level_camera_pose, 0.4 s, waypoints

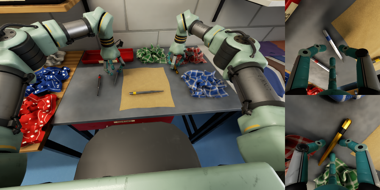R 200 416 579, 0 100 0, -99 0 -12, 42, tips 0 -29 147, 25 15 147, -25 14 147. L -159 387 485, -1 100 0, 100 1 -2, 39, tips 0 28 147, 24 -14 147, -24 -14 147. Base. Head -5 51. Camera 1212, 0 79 62, 100 0 0
R550604395500600500401500488042t500500500i500500500m500500500 L460597371499600500600501498039t500500500i500500500m500500500 B500500500 E500500

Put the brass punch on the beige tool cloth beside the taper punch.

R550605395500600500401500488030t500507498i492495497m508496497 L460598370499600500600501498039
